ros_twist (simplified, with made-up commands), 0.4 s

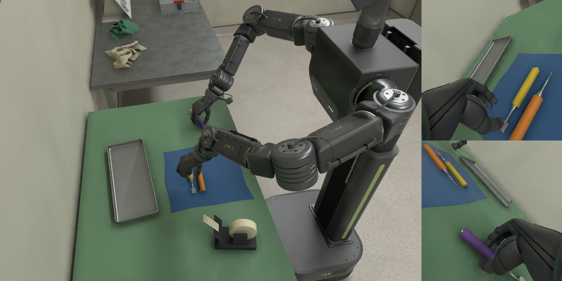R 492 -261 17, 7 2 -100, 96 27 7, 22, tips 13 19 105, 20 54 106, 6 53 106, -8 34 55, -18 33 49. L 573 52 70, -6 5 -100, -95 29 7, 25, tips 13 -20 105, 20 -58 106, 5 -58 105, -9 -34 53, -18 -34 47. Base. Camera 621 750 912, -12 -70 -70, -98 18 -2

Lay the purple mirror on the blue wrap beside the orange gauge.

right_twist: {linear: {x: 0.002, y: 0.000, z: -0.002}, angular: {x: 0.00, y: 0.00, z: 0.00}}
right_gripper: {position: 0.000}
right_thumb: {thumb_x: 0.000, thumb_y: 0.003, thumb_z: -0.001}
right_index: {index_x: -0.001, index_y: -0.005, index_z: -0.001}
right_middle: {middle_x: 0.000, middle_y: -0.006, middle_z: -0.001}
right_ring: {ring_x: 0.000, ring_y: 0.000, ring_z: 0.000}
right_little: {little_x: 0.000, little_y: 0.000, little_z: 0.000}
left_twist: {linear: {x: 0.073, y: 0.056, z: 0.000}, angular: {x: 0.09, y: 0.21, z: -0.64}}
left_gripper: {position: 0.024}
left_thumb: {thumb_x: 0.000, thumb_y: 0.000, thumb_z: 0.000}
left_index: {index_x: 0.000, index_y: 0.001, index_z: -0.002}
left_middle: {middle_x: 0.000, middle_y: 0.000, middle_z: 0.000}
left_ring: {ring_x: 0.000, ring_y: 0.000, ring_z: 0.002}
left_little: {little_x: 0.002, little_y: 0.002, little_z: 0.003}
cmd_vel: {linear: {x: 0.000, y: 0.000}, angular: {z: 0.000}}
